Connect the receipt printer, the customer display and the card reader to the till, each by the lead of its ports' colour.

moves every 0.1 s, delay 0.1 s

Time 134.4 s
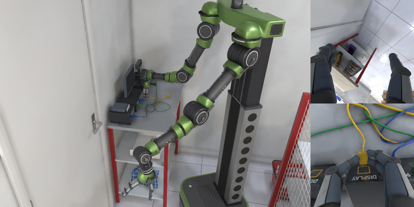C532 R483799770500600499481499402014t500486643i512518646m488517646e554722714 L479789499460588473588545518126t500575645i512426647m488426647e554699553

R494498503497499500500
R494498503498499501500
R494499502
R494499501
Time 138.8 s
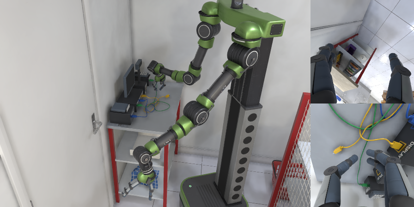C532 R509786776487598516402489486019t500481645i512518647m488518647e568727711 L479789499460588473588545518126t500575645i512426647m488426647e554699553

R528502504502534512500
R527502504502534513500
R527502504501534514500
R527503504500534514500
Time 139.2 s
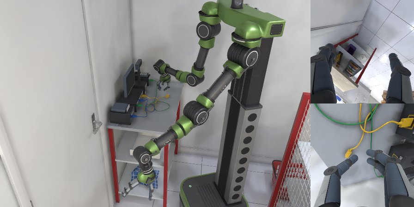C532 R518787777480595525407474525019t500481645i512518647m488518647e575728708 L479789499460588473588545518126t500575645i512426647m488426647e554699553

R526504504498534513500
R526505504496534512500
R525506504495533512500
R523507504496529511500
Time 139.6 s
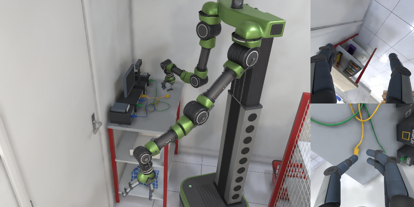C532 R527788779478593530429463560019t500481645i512518647m488518647e580729705 L479789499460588473588545518126t500575645i512426647m488426647e553698553

R520508504497523509500
R516509503498514506500
R513510502499507503500
R508508501
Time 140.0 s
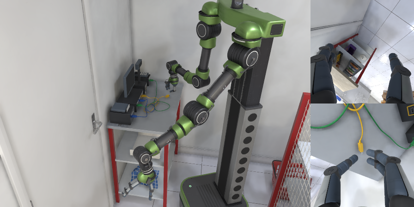C532 R532792780476592532446460574019t500481645i512518647m488518647e583729703 L479789499460588473588545518126t500575645i512426647m488426647e553698553

R505506501
R502503500
hold
hold
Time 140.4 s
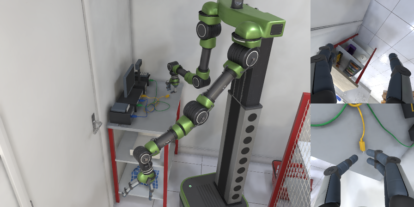C532 R533793780476592532446460574019t500481645i512518647m488518647e583729702 L479789499460588473588545518126t500575645i512426647m488426647e553698553

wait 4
R502499500
hold
hold
hold
R494515502502499502500
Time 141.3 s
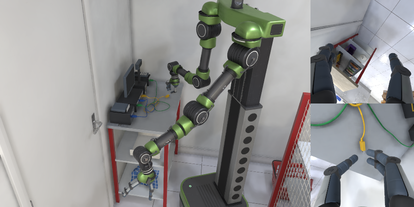C532 R533793780477592533446460574019t500481645i512518647m488518647e583729702 L479789499460588473588545518126t500575645i512426647m488426647e553698553

R488528504504498503500
R488533504
R493527503
R497519502501499501500
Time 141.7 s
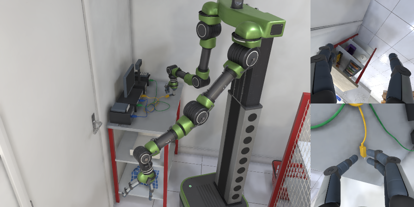C532 R530802781474590535446456572019t500481645i512518647m488518647e582729704 L479789499460588473588545518126t500575645i512426647m488426647e553698553

R499513501
R499507502
R498503503
R497503505
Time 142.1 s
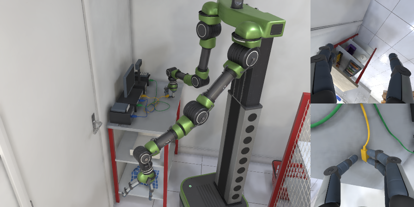C532 R529805782473589536446455571021t500481645i512519647m488519647e581729705 L479789499460588473588545518126t500575645i512426647m488426647e553698553

R496503507498500499500
R495503508494500496500m500498500
R495503508489500492500i500498499
R497503506486500489500
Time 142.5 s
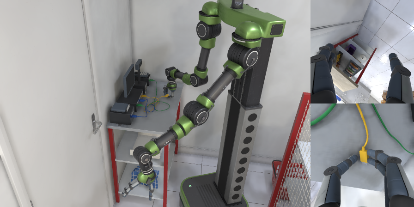C532 R527806785476592531445461573021t500481645i512520647m488520647e577728710 L479789499460588473588545518126t500575645i512426647m488426647e553698553

R499503503484500488500i500497499
R500502501484500489500i500499500
R502502499485500489500
R504502496487500490500i500499500
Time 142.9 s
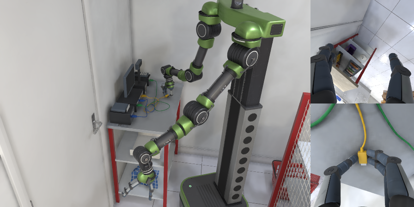C532 R527807785489598514441482578019t500482645i512519647m488519647e569724722 L479789499460588473588545518126t500575645i512426647m488426647e553698553

R505502495489500492500t500506498i500494498m500493497
R504503496493500495500t500523489i500481493m500480492
R502503498t500536477i500470485m500469484
Rt500538473i500466482m500466482
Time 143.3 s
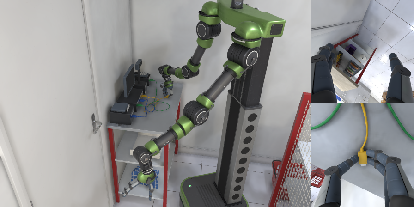C532 R528808783496600505440494580015t500486643i512517646m488517646e565722728 L479789499460588473588545518126t500575645i512426647m488426647e553699553

Rt500536475
Rt500535476i500466481m500465481
hold
Rt500535477
hold
R501496500502497501500
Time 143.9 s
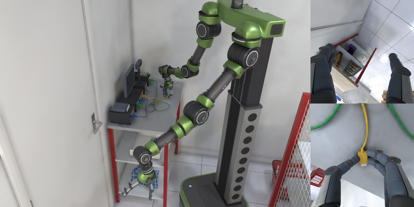C532 R528808783496600505440494580014t500487642i512517646m488517646e565722728 L479789499460588473588545518126t500575645i512426647m488426647e553698553

R501489500507493504500
R500482500510485505500
R499477500510476504500
R496475502508469501500
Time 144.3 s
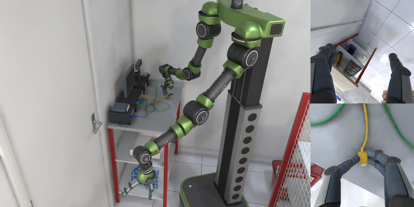C532 R527804784490599512429485569014t500487642i512517646m488517646e569725721 L479789500460588473588545518126t500575645i512426647m488426647e553699553

R494476504505466498500
R491477507503465496500
R488479508500465494500
R485480510497466491500
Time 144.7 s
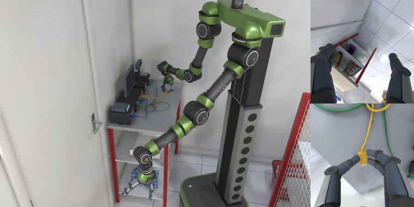C532 R524796786488599512407485535014t500487642i512517646m488517646e569725719 L479789499460588473588545518126t500575645i512426647m488426647e553698553

R483480512494467489500
R481482513494467490500
R480484513496466492500t500534478i500465481
R480486513499465495500
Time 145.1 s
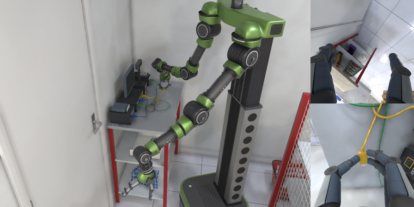C532 R518790790497600503400497497014t500487642i512517646m488517646e561722725 L479789500460588473588545518126t500575645i512426647m488426647e553699553

R480488513500464498500
R480490513500464499500
R479492513500464499500
R478494513501464499500
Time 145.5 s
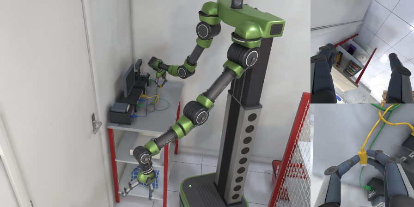C532 R511787794498600502410499456014t500487642i512517646m488517646e557720725 L479789499460588473588545518126t500575645i512426647m488426647e554699553

R478496514501464499500
R478497514501464499500
R478499514500464499500
R478500513500464499500
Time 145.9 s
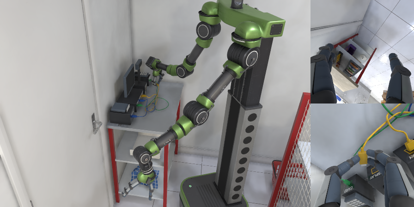C532 R503786799499600501436500423014t500487642i512517646m488517646e555719726 L479789499460588473588545518126t500575645i512426647m488426647e554699553

R478503513500464500500
R479505511500467500500
R481506510500472500500t500534479i500465480
R485507508500480500500
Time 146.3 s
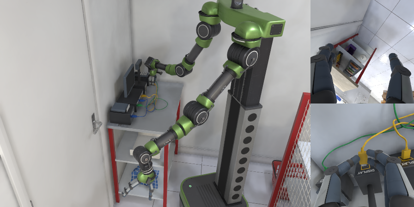C532 R495788803500600500471500404014t500487642i512517646m488517646e553718728 L479789499460588473588545518126t500575645i512426647m488426647e554699553

R488509506
R492508504
R495505502501499501500
R498502501
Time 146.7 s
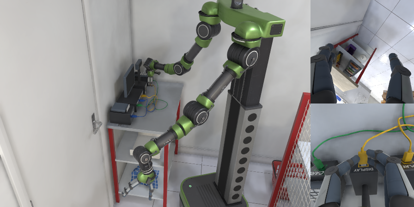C532 R492791805500600500480500402014t500486643i512517646m488517646e550716730 L479789500460588473588545518126t500575645i512426647m488426647e554699553

R500501500
hold
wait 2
R501501499 L502502500e498500499
R501507499e499508501 L502508500e498506499
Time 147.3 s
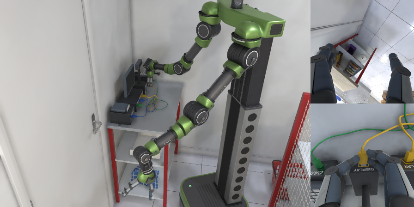C532 R491791805500600501480501402014t500486643i512517646m488517646e550716730 L479789499460588473588545518126t500575645i512426647m488426647e554699553

R501515499e499516501 L502516500e498514499
R501520500e499521501 L502520500e498519499
R501518500e499519501 L501518500e498518499
R501511500t500533480i500464479m500465480e499512501 L501511500e498511499
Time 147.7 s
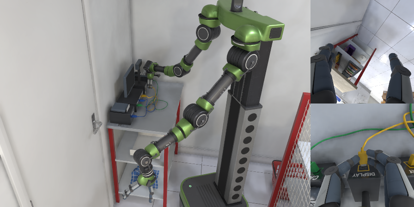C532 R491797805500600501480501402014t500486643i512517646m488517646e550722730 L479796500461588473588545518126t500575645i512426647m488426647e554705553

hold
L502500500
hold
hold
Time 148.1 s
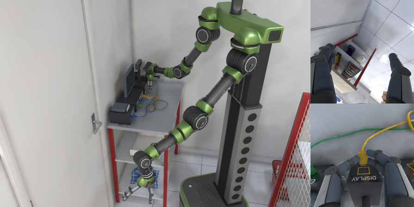C532 R491798805500600501480501402014t500486643i512517646m488517646e550723730 L479797500460588473588545518126t500575645i512426647m488426647e554706553

hold
hold
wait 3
R500499500499499500500
R498499501497499500500
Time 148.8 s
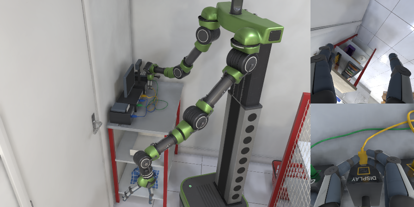C532 R491799805500600500480500402014t500486643i512517646m488517646e550723730 L479797499460588473588545518126t500575645i512426647m488426647e554706553

R496499502495499500500
R495499503495500501500
R495499503494500501500
R495499503495500501500
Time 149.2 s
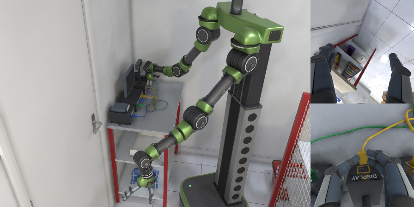C532 R489799806499600495481495402014t500486643i512517646m488517646e547720734 L479797499460588473588545518126t500575645i512426647m488426647e554706553

R494498502496499500500
R494498501
R494498501499500500500
R494499500
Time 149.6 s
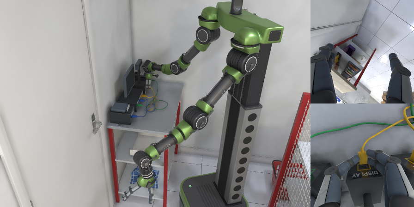C532 R487799806499600491481491402014t500486643i512517646m488517646e545717737 L479797500460588473588545518126t500575645i512426647m488426647e554706553

R494498501
R492498501
R491498502
R489498502
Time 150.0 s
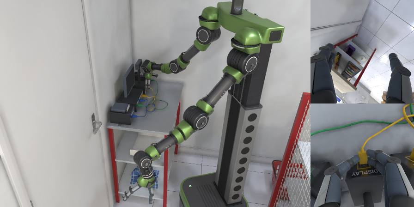C532 R486798806500600491481491402014t500486643i512517646m488517646e543715738 L479797500460588473588545518126t500575645i512426647m488426647e553706553

R488497503
R486497503
R485497504t500536475i500467483m500466482
R483497504
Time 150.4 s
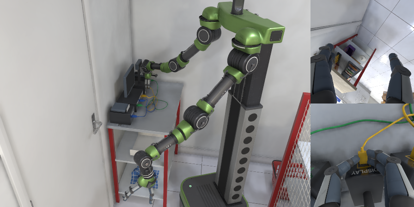C532 R486798807501600490481491402014t500486643i512517646m488517646e541713739 L479797499460588473588545518126t500575645i512426647m488426647e553706553

R483497504
R501501500500500500500 B500500500
R502500500500501501500
hold
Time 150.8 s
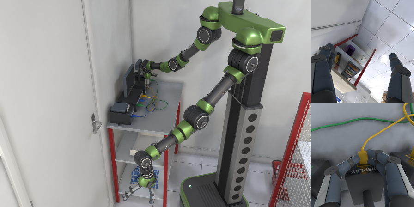C532 R485798807500600490482491402014t500487642i512518646m488517646e541714739 L479797500460588473588545518126t500575645i512426647m488426647e553705553

R501500499500501500500
R500499499
hold
R501499499501501501500t500525486i500477490m500476490
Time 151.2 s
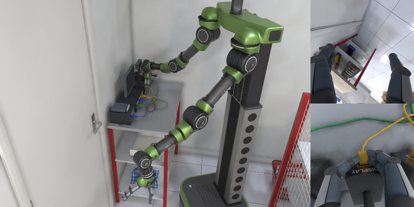C532 R485798807500600490481490402014t500487642i512518646m488517646e542715739 L479797500460588473588545518126t500575645i512426647m488426647e553706553

R503498498t500506497i500494498m500494498
R505498498t500499500i500501500m500501500
R506498498500500500500t500498500i500502500m500502500
R506496498t500498500i500503500m500503500
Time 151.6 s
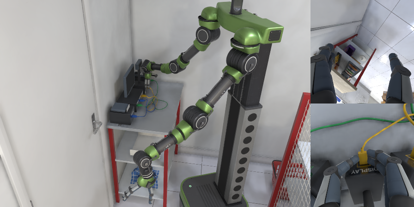C532 R485798807499600491481491402018t500484643i512520647m488519647e544716737 L478797500461588473588545518126t500575645i512426647m488426647e553706553

R507491498
R507484498
R510476498
R514469497t500492501i500506500m500506500
